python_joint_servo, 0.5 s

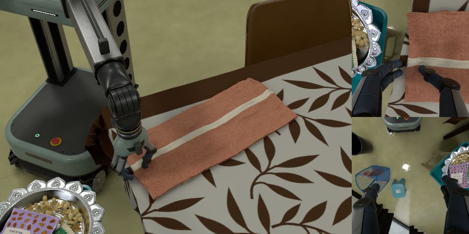R joints -21 104 260 0 -104 -69, 666 71 993, 0 0 -100, 0 100 0, 126, tips 0 -75 146, 12 74 147, -12 74 147. L joints 46 85 268 0 -85 -79, 527 662 773, 0 0 -100, -84 54 0, 33, tips 0 26 145, 12 -25 147, -12 -24 146. Torso joints 567. Camera 1093 1054 1673, -62 -30 -72, -39 92 -4
right.servo_j([-0.373, 1.810, 0.260, -0.001, -1.810, -1.199])
right.gripper.move(0.126)
right.move_thumb(0.000, -0.075, 0.146)
right.move_index(0.012, 0.074, 0.147)
right.move_middle(-0.012, 0.074, 0.147)
left.servo_j([0.799, 1.486, 0.268, -0.002, -1.489, -1.374])
left.gripper.move(0.033)
left.move_thumb(0.000, 0.026, 0.145)
left.move_index(0.012, -0.025, 0.147)
left.move_middle(-0.012, -0.024, 0.146)
torso.move(0.567)

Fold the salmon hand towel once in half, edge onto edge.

left.servo_j([0.800, 1.482, 0.268, -0.001, -1.485, -1.375])
left.gripper.move(0.022)
left.move_thumb(0.000, 0.019, 0.145)
left.move_index(0.012, -0.018, 0.147)
left.move_middle(-0.012, -0.018, 0.146)
